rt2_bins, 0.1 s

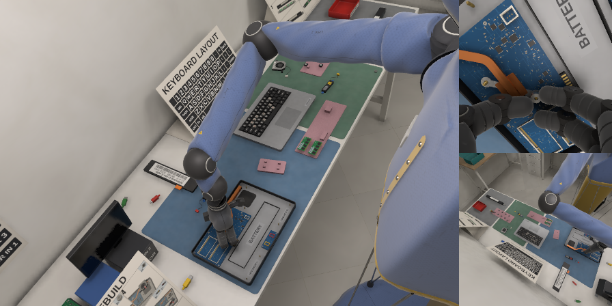R 626 36 24, 3 5 -100, -66 75 2, 3, tips 0 -14 159, 15 13 160, -15 9 159. Base. Camera 207 581 1239, 33 -55 -77, -92 -35 -14

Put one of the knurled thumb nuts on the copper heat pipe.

0 129 127 128 128 128 92 255 128 128 128 128 128 128 128 128 128 128 128 128
